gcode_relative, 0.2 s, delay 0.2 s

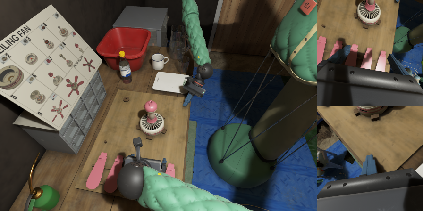R 549 -30 27, 52 48 -71, 68 -73 0, 0. L 769 327 157, -15 -58 -80, -97 24 1, 110. Camera 745 593 792, -5 -63 -77, -100 9 -1

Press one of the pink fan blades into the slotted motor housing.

T2 G91 G1 X-0.3 Y0.6 Z-1.2 A0.5 B0.0 C-0.4 S110.0
